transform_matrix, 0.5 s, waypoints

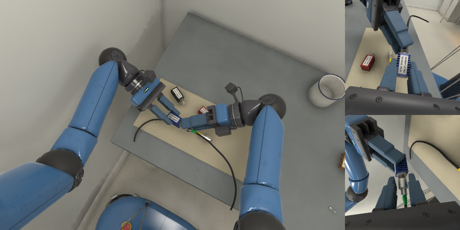R 482 64 115, -49 76 -43, 21 -37 -90, 26. L 484 120 103, -16 -89 -42, -98 17 0, 24. Base. Camera 268 3 871, 27 14 -95, 48 -88 0
right matrix: 0.845 0.212 -0.491 0.482 0.534 -0.372 0.759 0.064 -0.022 -0.904 -0.428 0.115; gripper: 0.026
left matrix: -0.074 -0.985 -0.157 0.484 -0.417 0.173 -0.892 0.120 0.906 -0.001 -0.424 0.103; gripper: 0.024
base: 0.000 0.000 0.000

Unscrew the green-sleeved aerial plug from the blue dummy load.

right matrix: 0.845 0.214 -0.490 0.482 0.534 -0.374 0.758 0.065 -0.021 -0.903 -0.430 0.114; gripper: 0.000
left matrix: -0.075 -0.985 -0.157 0.484 -0.417 0.175 -0.892 0.120 0.906 -0.002 -0.424 0.104; gripper: 0.000
